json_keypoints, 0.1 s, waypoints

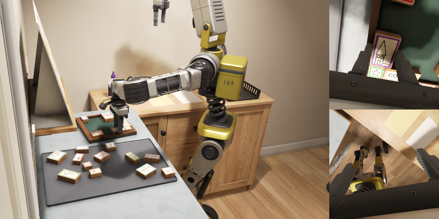R 387 -253 451, 0 0 -100, 0 -100 0, 110. L 384 254 37, 0 0 -100, 73 -68 0, 40. Base. Camera -180 1444 756, 25 -87 -42, -95 -31 7
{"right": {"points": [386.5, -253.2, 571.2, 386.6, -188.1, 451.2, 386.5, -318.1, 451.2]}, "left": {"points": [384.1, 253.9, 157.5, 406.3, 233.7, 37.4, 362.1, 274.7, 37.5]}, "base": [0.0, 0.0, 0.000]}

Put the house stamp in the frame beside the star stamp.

{"right": {"points": [386.2, -253.1, 570.6, 386.3, -188.1, 450.6, 386.2, -318.1, 450.6]}, "left": {"points": [383.8, 254.6, 157.9, 409.7, 230.7, 38.1, 358.8, 277.7, 37.8]}}
